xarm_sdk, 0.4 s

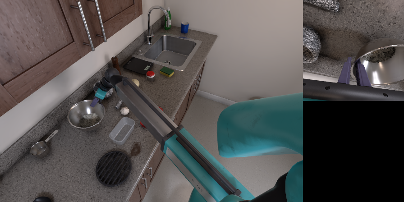R 314 900 112, -26 51 -82, -93 -37 6, 15. Camera -113 264 875, 59 33 -74, 47 -88 -2
arm.set_servo_cartesian([314.3, 900.3, 111.6, 175.7, 35.0, -70.6])
arm.set_gripper_position(97)

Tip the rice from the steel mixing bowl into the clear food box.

arm.set_servo_cartesian([305.3, 912.8, 132.6, 180.5, 41.8, -52.5])
arm.set_gripper_position(0)
